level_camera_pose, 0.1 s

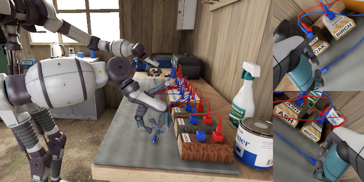R 62 335 492, 4 98 -18, 98 -7 -19, 4, tips 24 41 134, 26 76 136, 9 54 92. L 145 335 1304, 9 98 16, -99 8 7, 3, tips 24 -41 134, 27 -75 136, 9 -54 93. Base. Camera 377, 0 33 94, 100 0 0
R515584373504598482598493481004t500500500i500500500m500500500 L536584576509598516401508507003t500500500i500500500m500500500 B500500500

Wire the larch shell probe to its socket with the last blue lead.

R516588375503599484597493478004t499500500 L536588574508599513400507506004i500499499
